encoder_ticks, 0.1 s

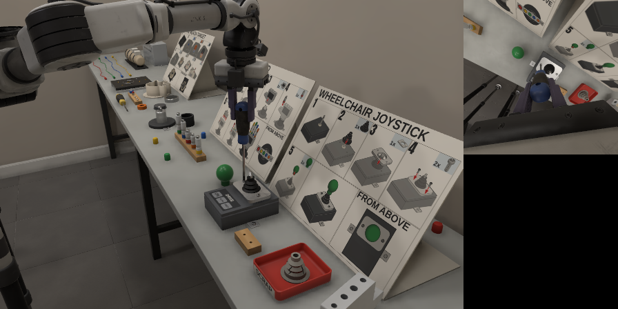R joints 84 110 -90 97 110 -88 158, 669 -289 231, 0 1 -100, 57 -82 -1, 31. Torso joints 654. Base. Camera 172 -988 541, 50 75 -43, 82 -57 -4
3006,3295,1029,3148,3298,1046,3844,31,654,0,0,2048

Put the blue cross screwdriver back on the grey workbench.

3004,3281,1045,3144,3286,1026,3606,22,655,0,0,2048
